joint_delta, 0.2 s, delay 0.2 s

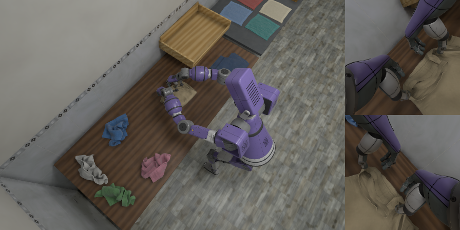R joints 101 12 -77 50 62 -55 18, 694 -39 78, -7 -3 -100, 93 36 -7, 39, tips 15 20 124, 21 74 125, 4 74 125, -12 74 121. L joints 90 15 -53 55 46 -64 11, 693 85 78, -7 2 -100, -94 33 7, 42, tips 15 -18 124, 21 -75 125, 4 -76 125, -13 -76 122. Torso joints 423. Base. Camera 126 714 1583, 24 -33 -91, -78 -63 2

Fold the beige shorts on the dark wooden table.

R444653495813321535719502t500499500i500501500m500501500r500501500 L386627517792409530633499t500501500i500499500m500500501r500500500 B500500500
